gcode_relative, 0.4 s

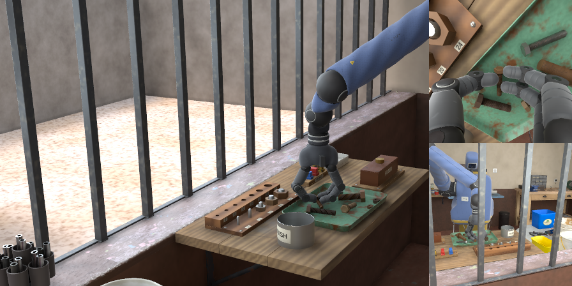R 732 100 17, 1 -1 -100, -51 -86 0, 5, tips 0 -15 157, 15 13 159, -15 12 159. Base. Camera -480 1351 684, 78 -57 -27, -60 -80 -4

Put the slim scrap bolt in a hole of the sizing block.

G91 G1 X21.7 Y64.3 Z53.9 A-9.9 B-17.8 C19.6 S0.0
